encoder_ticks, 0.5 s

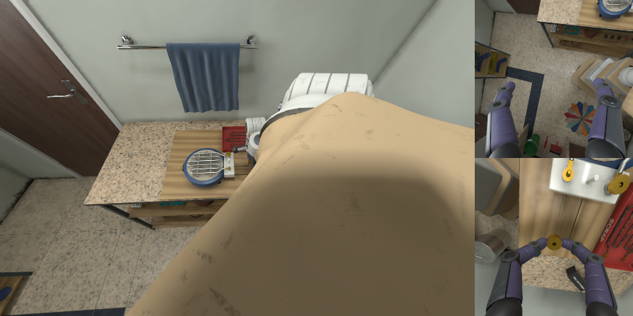R joints -12 -4 40 116 18 -104 -6, 190 -462 153, -1 -1 -100, 64 -77 0, 19, tips 0 -18 145, 0 18 146. L joints 16 136 27 143 -43 37 -139, 300 276 591, 38 -20 -90, -71 -69 -15, 126, tips 0 75 146, 0 -74 147. Torso joints 708. Base. Head -63 55. Camera 69 -64 787, 25 -51 -82, -89 -46 1
1912,2000,2497,3366,2252,866,1976,19,0,-18,145,0,18,146,2230,3593,2353,3672,1563,2468,468,126,0,75,146,0,-74,147,708,0,0,2048,1332,2675

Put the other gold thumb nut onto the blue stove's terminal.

1968,1961,2540,3353,2043,871,1435,5,0,-7,141,0,-1,139,2230,3592,2353,3672,1563,2468,468,126,0,75,146,0,-74,147,708,0,0,2048,1334,2675
